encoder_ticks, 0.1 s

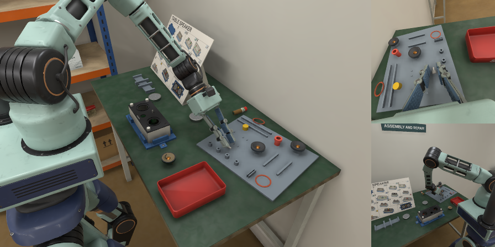R joints -56 67 -37 105 -20 28 125, 505 11 45, 23 -67 -71, -95 -32 0, 22. Torso joints 415. Base. Camera 119 -537 635, 31 72 -62, 91 -42 -3
1414,2816,1631,3245,1823,2372,3474,22,415,0,0,2048

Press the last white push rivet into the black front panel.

1414,2823,1634,3239,1826,2373,3477,22,415,0,0,2048
